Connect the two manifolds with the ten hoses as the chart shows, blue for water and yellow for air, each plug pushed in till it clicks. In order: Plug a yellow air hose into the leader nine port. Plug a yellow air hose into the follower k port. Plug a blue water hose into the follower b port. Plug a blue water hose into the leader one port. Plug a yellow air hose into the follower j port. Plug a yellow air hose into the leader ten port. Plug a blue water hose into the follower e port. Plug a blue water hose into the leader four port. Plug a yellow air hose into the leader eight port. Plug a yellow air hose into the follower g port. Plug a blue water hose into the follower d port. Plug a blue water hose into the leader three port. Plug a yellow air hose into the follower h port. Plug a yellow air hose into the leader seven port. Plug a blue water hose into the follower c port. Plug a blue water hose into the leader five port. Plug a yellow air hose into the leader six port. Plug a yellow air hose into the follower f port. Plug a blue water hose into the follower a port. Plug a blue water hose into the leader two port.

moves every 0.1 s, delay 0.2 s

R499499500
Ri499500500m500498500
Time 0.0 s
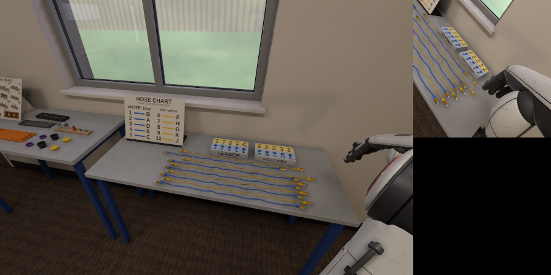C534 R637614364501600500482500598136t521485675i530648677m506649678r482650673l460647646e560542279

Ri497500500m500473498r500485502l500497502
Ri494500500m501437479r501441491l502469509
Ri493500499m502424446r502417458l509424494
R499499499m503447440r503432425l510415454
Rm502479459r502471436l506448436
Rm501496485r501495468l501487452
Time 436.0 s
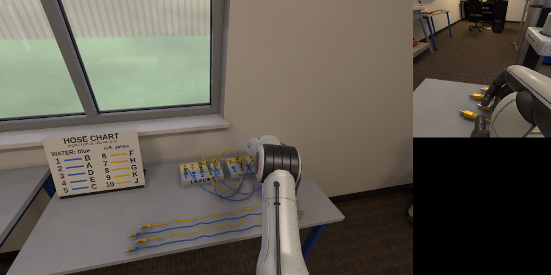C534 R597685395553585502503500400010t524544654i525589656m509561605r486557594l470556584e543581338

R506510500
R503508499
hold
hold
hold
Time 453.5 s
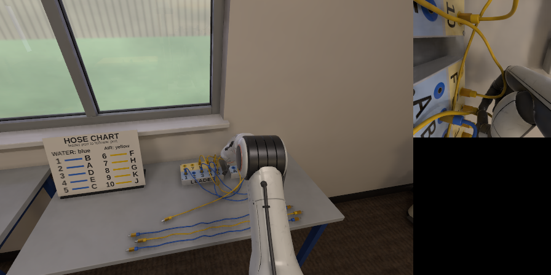C534 R556671467573556539455496589000t524557654i527574656m510562593r486558583l470558575e529569332

R503517497m500502498
R503518496r499502499
R502518495
R499514495r500501499
R498515496
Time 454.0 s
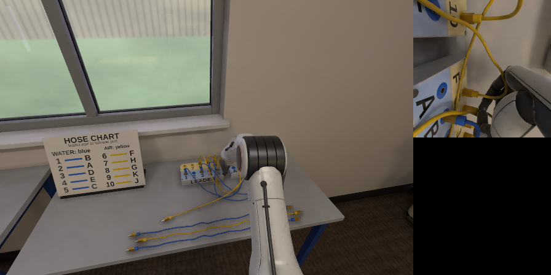C534 R556672467573556539455495589000t524557654i527573656m510564589r485560580l469559572e529570332

R498511497
R499506498
R500504498
hold
hold
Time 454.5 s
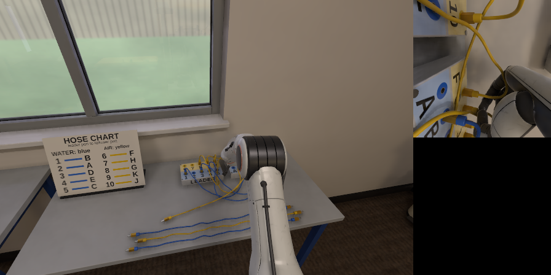C534 R556672467573556539455496589000t524557654i527573656m510564589r486561579l469559572e529570332

R499502498t504519489i504482488m500499501
R499499498t502510493i502492493m500500503r500499502l501498503
R496496497t501496499i499507499m499499507r500498505l501498504
R492492494t501488500i498515500m499498514r500497512l501498508
R484484491t501486501i498515501l500498506
R480478488t500489501i499509501r500499507l500499503
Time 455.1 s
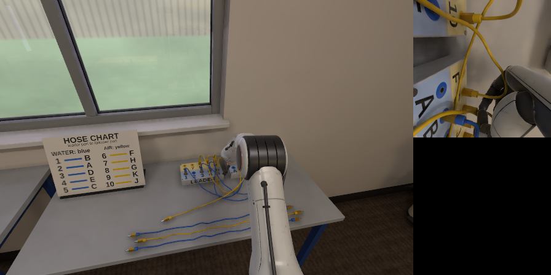C534 R556672467573556539455496589000t524557654i527574656m510564591r486560581l469558574e529569331

R480478488t500497501m500500503r500500503l500500502
R481478488499501502500i500499500l501500502
R477473483497501506500t500502500r500500501l501500502
R473469477495500510500l501500502
R472470473494500512500l500500502
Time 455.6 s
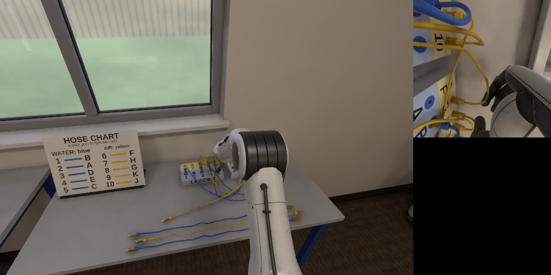C534 R546661461572557539455496589011t525543655i525590657m509562605r486558593l469556582e525561324

R473476472493501513500
R474483471492501514500
R475488470493500513500l501500501
R475492470493500513500
R477495471493501513500
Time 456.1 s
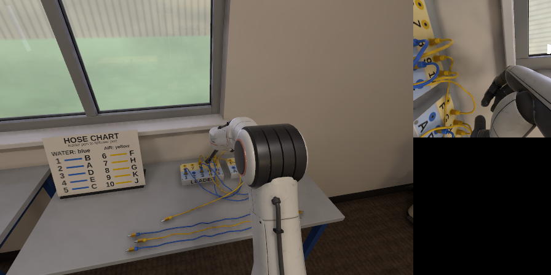C534 R531649447558575532456496590010t525544654i525589657m509561605r486557594l469556584e525549309

R478497473493501513500
R477497472493501514500
R477498472493501514500
R477499472492500514500
R476500470492500515500
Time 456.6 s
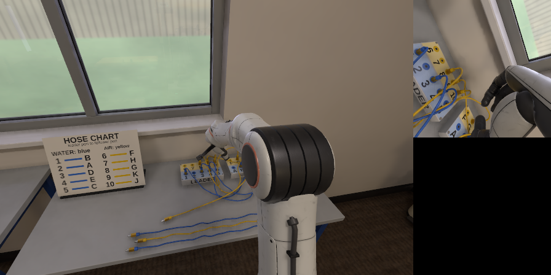C534 R517647431539589523457496590010t525545654i525589657m509561605r486557594l470556585e526543297

R474500469492501516500
R474500468491501517500
R473500468491500517500
R473501467491500517500
R473503466491500517500
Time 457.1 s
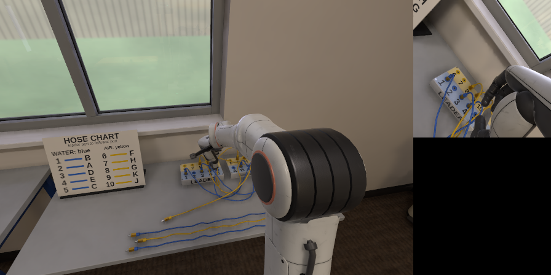C534 R503647416517598511459496591010t525545654i525589657m509561605r486557594l470556585e527539288

R472507466491500517500
R472510467492500517500
R473517467492500517500
R475523468492501517500
R477530471492501516500
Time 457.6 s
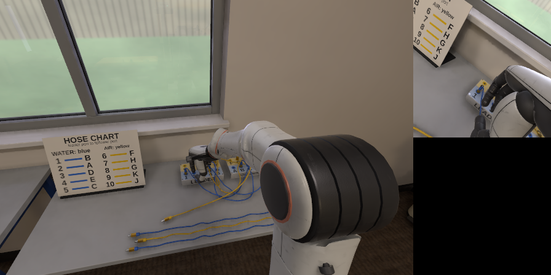C534 R484650396484599495459498591010t525545654i525589657m509561605r486557594l470556585e528538282

R479535475492500515500
R481540479493500514500
R484541482494501513500
R487535487496501509500
R491525491
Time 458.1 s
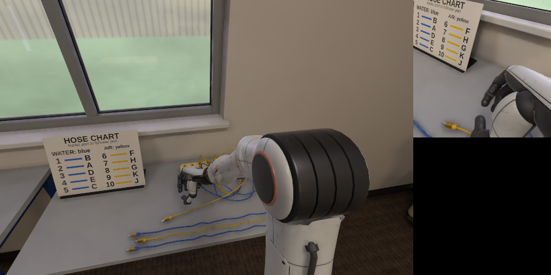C534 R470667380458589482460500592010t525544654i525589657m509561605r486557594l470556585e527540290

R495513495
R499504498
hold
hold
R495507497500498501500
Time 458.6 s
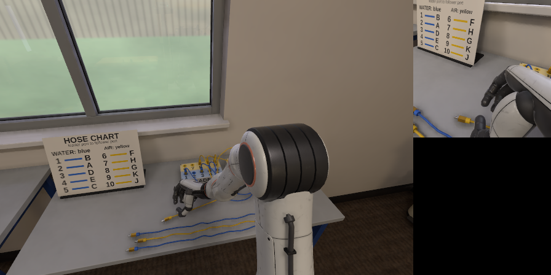C534 R465678376451585479461500592010t525544654i525589657m509561605r486557594l470556585e525544300

R489515494500496501500
R486520493500495500500
R488519494500496500500
R490516494
R493513495
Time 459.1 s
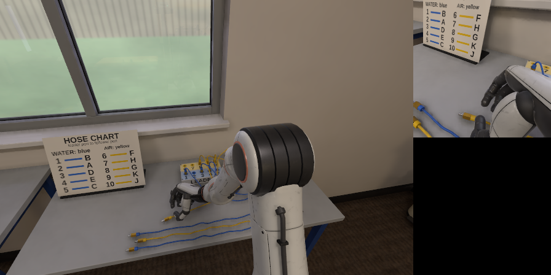C534 R461684374452585477456500590010t525544654i525589657m509561605r486557594l470556585e522547305

R496510497
R498508498
R500504499
hold
R501499499
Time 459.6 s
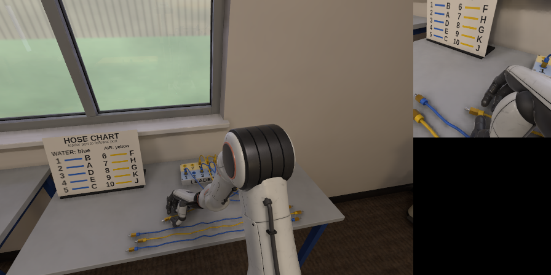C534 R457691372452585476455500589010t525544654i525589657m509561605r486557594l470556585e519551310

hold
Rt500502500i500497500
Rt500504500i501495500
Rt500504500
Rt500503500i501495500
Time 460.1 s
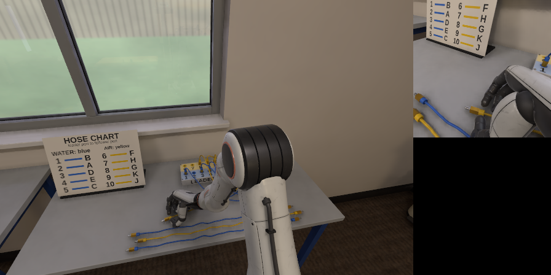C534 R457692372452585476455500589009t525545654i525589657m509561605r486557594l470556585e519551310

Rt500503500i500495500
Ri500495500
Rt500503500i500495500
Rt500504500i501495500
Rt500504500i501495500
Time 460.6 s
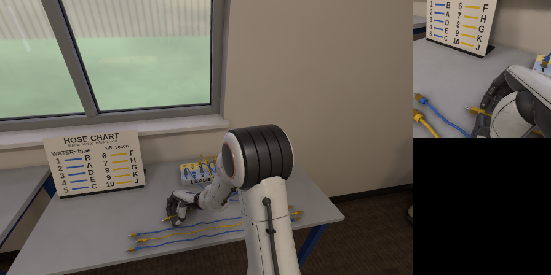C534 R457692372452585476455500589000t525550655i526581657m509562605r486557594l470556585e519551310

Rt500503498i500496497l500500499
Rt502511494i502489493m500500496r500500496l500500497
Rt503519489i504482488l501500496
Rt503521488i504480487m500500495r500500496l501501496
R500496499t503522488i504479487m500500495r500500496l501501496
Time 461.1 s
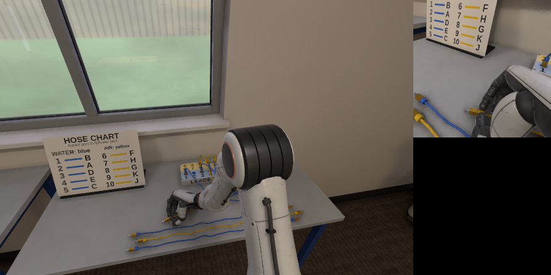C534 R457692372452585476455500589000t524551655i526578657m509562604r486557593l470556583e519551310

R500492499t503519491i504482490r500500496
R501489499t502514493i502486492m500500496r500501496l500501497
R501488499t502511495i502490494m500500496r500501496l500501497
R501484500m500500496r500501496l500501497
R500480500m500500496r499501496l500501497
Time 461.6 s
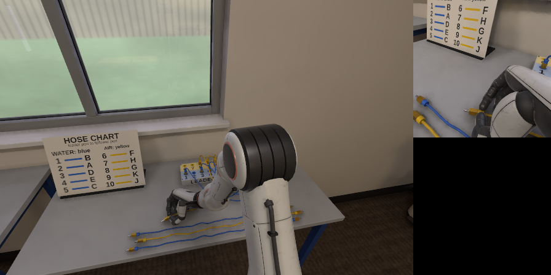C534 R457689372452585476455500589000t524551655i526578658m509562597r486557586l470557578e520549308

R501479500t502512494i502489493m500501496l500501497
R501482499t502514493i502486492r499502498
R500489499t502516492i503485491m500502498r500502498
Rt503518490i504483489
Rt503519490i503482489r500502499
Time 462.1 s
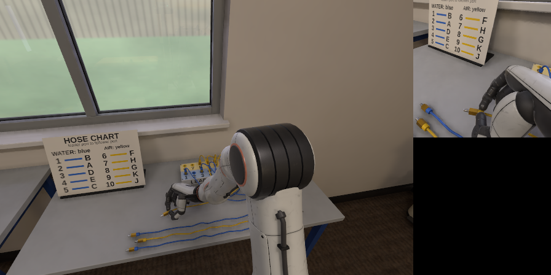C534 R457680372452585476455500589000t524551655i526578658m509563590r486559581l469559573e522545301

hold
hold
hold
R502499500
hold
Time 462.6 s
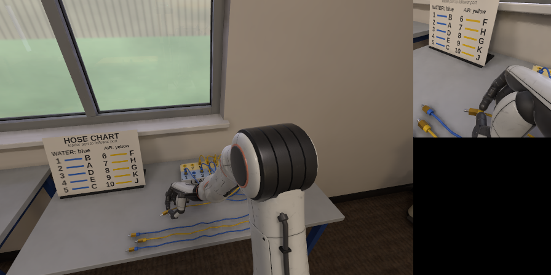C534 R457679372452585476455500589000t524552655i526578658m509564589r486561579l469559572e522545300

hold
hold
R501486501501500499500
R502471504501500497500
R502460509504500492500t504521489i505480487
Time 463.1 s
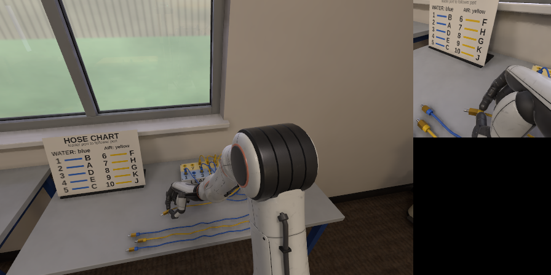C534 R458679372452585476455500589000t524552655i526578658m509564589r486561579l469559572e522545300

R503456513506500488500t504522488i505479486
R503459514506500487500
R503465515506500487500
R503470517506500487500
R504473518507500487500
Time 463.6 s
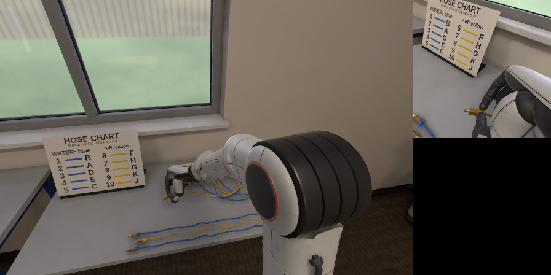C534 R460658379468593484456500590000t524552655i526578658m509564589r486561579l469559572e525539285

R504477520507501487500
R504479522507501487500
R505484525506500487500
R506487528507500486500
R507491531508501484500
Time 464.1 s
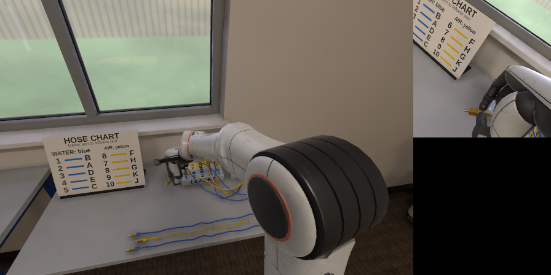C534 R463646391490599496457500590000t524552655i526578658m509564589r486561579l469559572e524537280

R507493534509501483500
R507496535509501483500
R508498535509501483500
R508499536510500482500
R507499537510500482500
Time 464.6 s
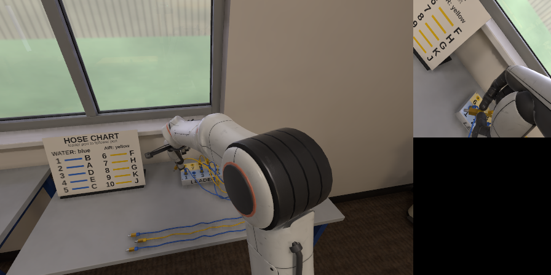C534 R468642410519598509459500591000t524552655i526578658m509564589r486561579l469559572e518540288

R507500538510501482500
R508502538510501482500
R509505540510500482500
R509508542509500483500
R509515543509500483500
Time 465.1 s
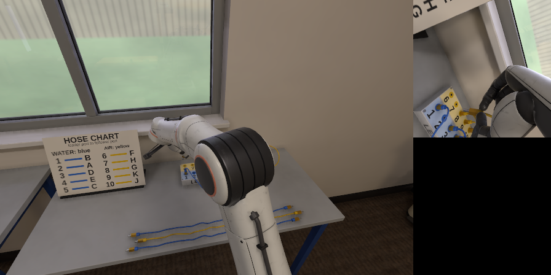C534 R473642431549584523460498592000t524552655i526578658m509564589r486561579l469559572e509549302

R509523540510500483500
R507527528508500488500
R504525514505500493500
R503515505
hold
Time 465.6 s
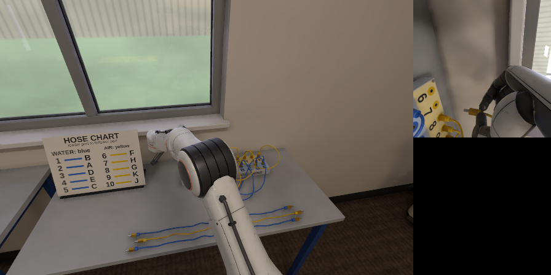C534 R478652451568566532461497592000t524552655i526578658m509564589r486561579l469559572e499564318

hold
R501500499
hold
hold
hold
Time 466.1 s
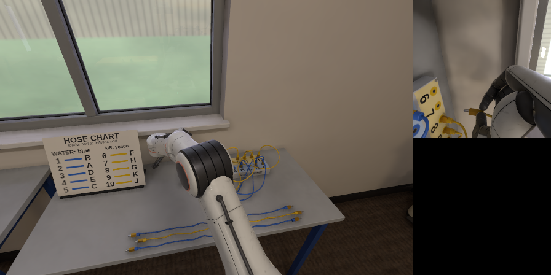C534 R478654452570564533460496592000t524552655i526578658m509564589r486561579l469559572e497567320

R501509499501499499500
R501519499
R501525498501500498500
R501523498502500498500
R501523498
R502521499
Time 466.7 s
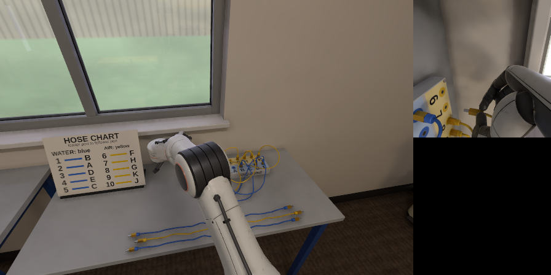C534 R478661452570562534460495591000t524552655i526578658m509564589r486561579l469559572e496570322

R502516500
R501509500
R501505499
R501505498
hold
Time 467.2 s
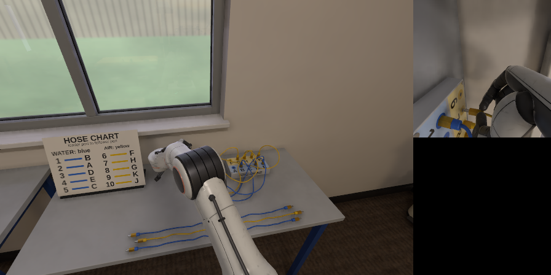C534 R478671452571561535460495591000t524552655i526578658m509564589r486561579l469559572e494575325

hold
hold
R501503499501500500500
R501506498502500499500
R501508497502500499500
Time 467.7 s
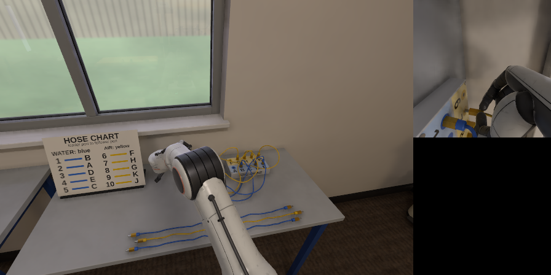C534 R478673452571561535459494591000t524552655i526578658m509564589r486561579l469559572e494575325

R501510497
R501509497501500499500
R501511496501500499500
R502512496502501499500
R502512496502501498500
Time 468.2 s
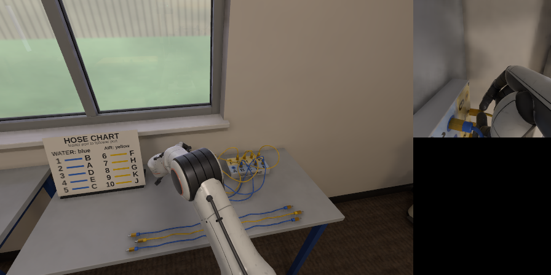C534 R478674452572559538459491591000t523552655i526579658m509564589r486561579l469559572e493577326

R503512497498500499500
R503512498494500501500
R504512499494500503500
R505512499495500503500
R505508498498500501500
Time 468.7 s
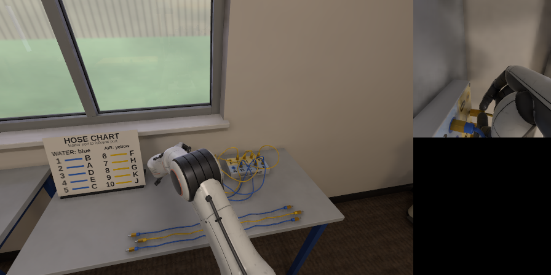C534 R477675452571560537460492591000t521552655i526579658m509564589r486561579l469559572e492577326

R504505498501500498500
R503501498
R503498499
hold
R503498499
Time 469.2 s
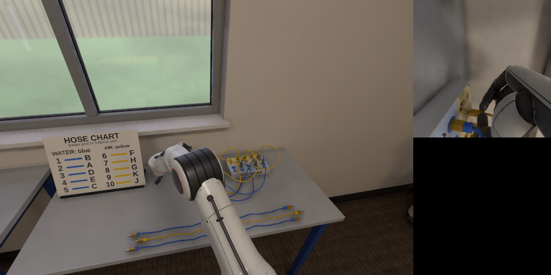C534 R478675452571561537459493591000t522552655i526579658m509564589r486561579l469559572e493576325

hold
Rt504522488i505478486
Rt503517491i504483490
Rt501506497i501494497
Rt500499500i500501500
Rt500498500
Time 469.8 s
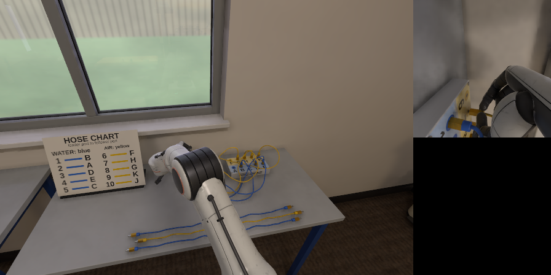C534 R478674451571560536459493591000t523552655i526579658m509564589r486561579l469559572e493576325

Rt500497500i500502500
Rt500497500i500503500
Rt500495500i499507500m500499502r500499502l500499502
Rt501498500i499505499m500499508r500500505
Rm500497511r500499506l501497507
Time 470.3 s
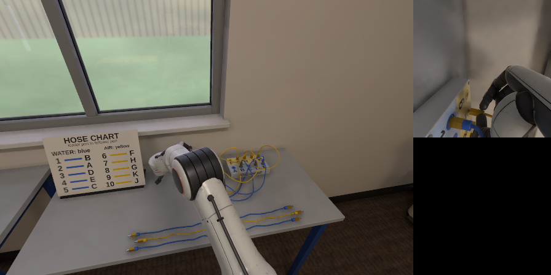C534 R478675451571560536459493591002t523549655i526581658m509564589r486561579l469559572e493576325

R501499500m500498510r500495507l501499505
Rm500498505r500496506l501499503
R502495500500500499500t500501500m500500503r500499506l500500502
R502491500500499497500m500501503r500501505l500500502
R502489500500498496500r500500503l500500502
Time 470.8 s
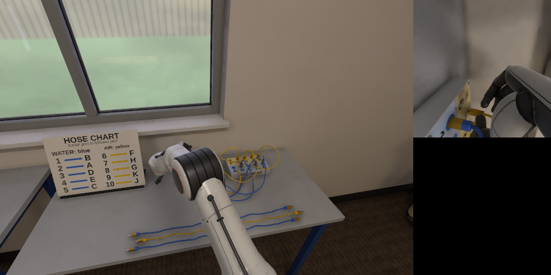C534 R478675452571560536459493591005t524547655i525586657m509560601r486557589l469557579e493576325

R503489500499498496500m499501502r500500502l501500502
Rm499501502l501500502
R502497500500500499500l500500502
Rl500500502
Rl500499502
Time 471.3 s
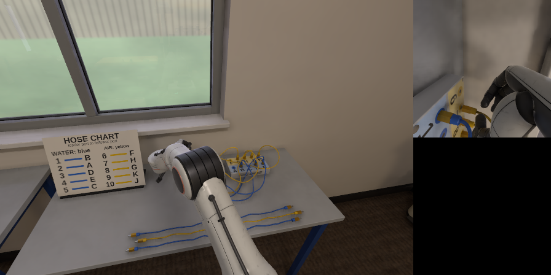C534 R479670452574557537457496590005t524548655i525586657m509561605r486557594l470556582e494575324

Rt500503500i500496500l501499501
Rt500505500i501494500
hold
Rt500504499i501494499
Rt500503499i500494499
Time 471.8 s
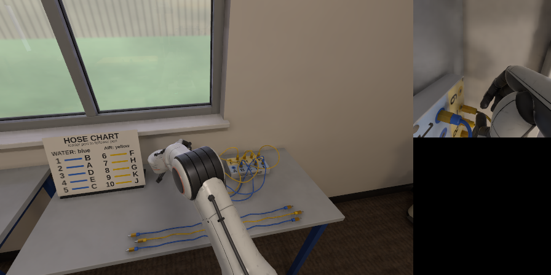C534 R479670452574556537457497590000t524551655i526583657m509562605r486557594l470555584e494575325

Rt500503500i500494500
Rt500503500i500495500
Rt500504500i501494499
Rt500505499i501494498
R501499499t500505499i501494498
Rt502508496i502491495m500500498r500500498l500500499
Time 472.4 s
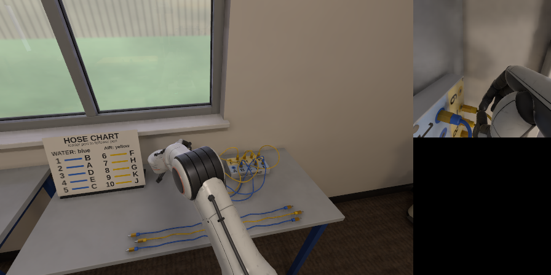C534 R479670452574556537457497590000t524555655i526576658m509562605r486557594l470555584e494575325

Rt502516491i503484490m500500495r500500496l501500496
Rt504522487i505478485r500500496
R501502499m500500495r500500496l501501496
R501504499m501500496r500500496l501501496
R501506498i505479486m500500496r500500496
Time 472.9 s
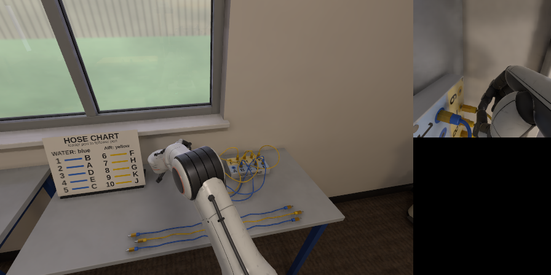C534 R479670452574556537457496590000t524557655i527574657m509562600r486557590l470556581e494575324

R502508498m500500496r500501496l500501497
R502511497m500500496r499501496l500501497
R501513497m500500496r499501496l500501497
R502513498m500500496r499501496l500501497
R503511500m500501497l500501498
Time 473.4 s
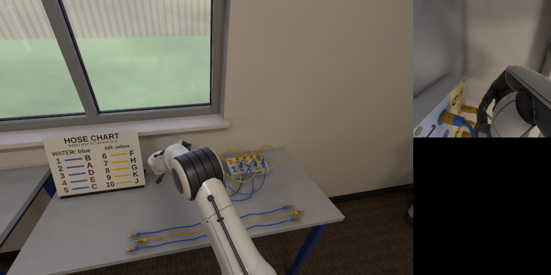C534 R479671452574556538457496590000t524557655i526574657m509562594r486558584l470558575e493576325

R504511499m500502498r500502498
R505512498m500502498l500501499
R504513496m500501499r500502499
R503513495r499502499
R502514496
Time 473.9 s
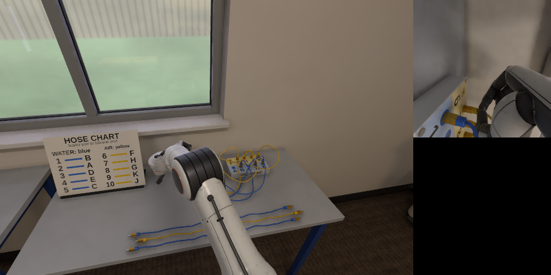C534 R479672453573556538457495590000t524557655i526574657m509564589r486560580l469559572e493576326

R501513497
R502509498
R502505499
R502504499
hold
hold
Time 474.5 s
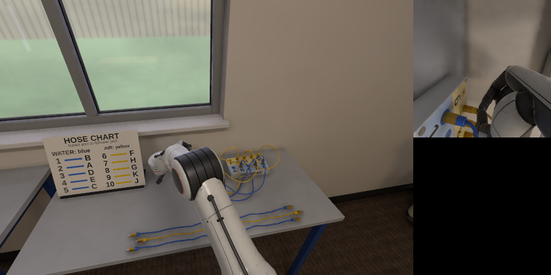C534 R479672452574556538457496590000t524557655i526574657m509564589r485561579l469560572e493576325

R502501499t503519489i504482488m500500501r500500501l501499501
R501499499t502507494i502495494m500497505r501497504l501499502
R498495497t501493499i499509499m500498513r500499507l501497507
R493491495t500488500i498514500m500499509r500498508l501497510
R486484492t500486501i497514501m500500506
R481480490t500492501i499507501m499500503r500500503l501499505
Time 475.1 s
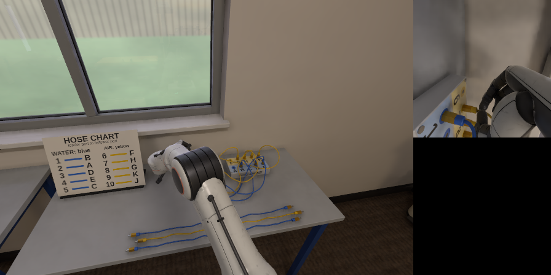C534 R479671451574556537457497590000t525554653i526579655m509561598r486559585l469557577e493575324

R481479490t500498500i500501500m499500503r500500503
R484478490t500501500m500500503r500500503
R485473486m500500503l500500501
R487469480r500499502
R493470472
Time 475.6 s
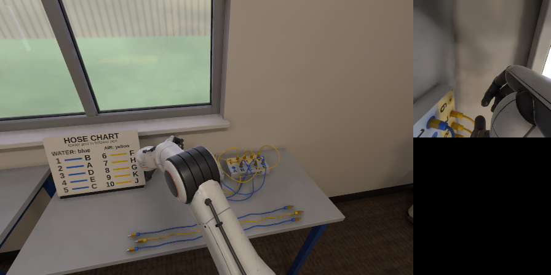C534 R469660446574556538457496590010t524544654i525590657m509561604r486558592l470555584e491571320

R501477467
R505485470r500500501
R505491477
R504497487
hold
